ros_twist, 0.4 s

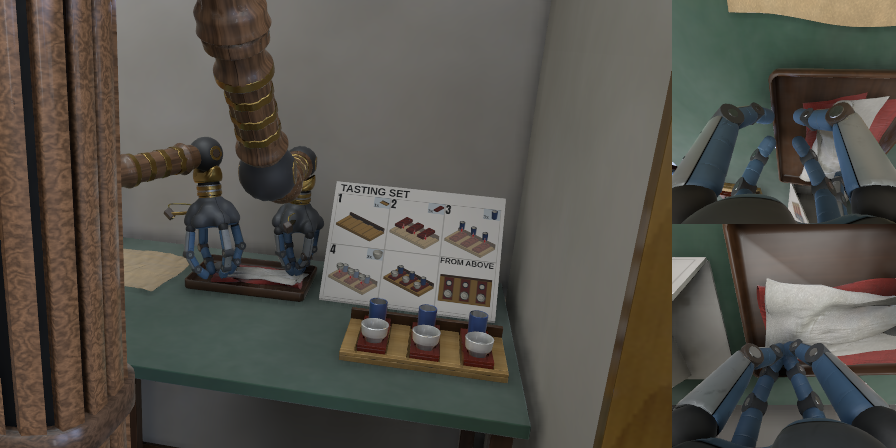R 753 -226 28, 0 0 -100, 71 70 0, 0, tips 0 -8 179, 11 0 180, 0 7 181, -11 0 180. L 617 -60 52, -13 -16 -98, 69 70 -21, 44, tips 0 32 179, 32 0 179, 0 -31 179, -32 0 179. Base. Camera -776 -558 617, 95 14 -28, 17 -98 6

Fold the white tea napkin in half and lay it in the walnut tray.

right_twist: {linear: {x: 0.000, y: 0.000, z: 0.000}, angular: {x: 0.00, y: 0.00, z: 0.00}}
right_gripper: {position: 0.000}
right_thumb: {thumb_x: 0.000, thumb_y: 0.000, thumb_z: 0.000}
right_index: {index_x: 0.000, index_y: 0.000, index_z: 0.000}
right_middle: {middle_x: 0.000, middle_y: 0.000, middle_z: 0.000}
right_ring: {ring_x: 0.000, ring_y: 0.000, ring_z: 0.000}
left_twist: {linear: {x: 0.043, y: 0.014, z: 0.062}, angular: {x: -0.24, y: 0.00, z: -0.15}}
left_gripper: {position: 0.044}
left_thumb: {thumb_x: 0.000, thumb_y: 0.000, thumb_z: 0.000}
left_index: {index_x: 0.000, index_y: 0.000, index_z: 0.000}
left_middle: {middle_x: 0.000, middle_y: 0.000, middle_z: 0.000}
left_ring: {ring_x: 0.000, ring_y: 0.000, ring_z: 0.000}
cmd_vel: {linear: {x: 0.000, y: 0.000}, angular: {z: 0.000}}
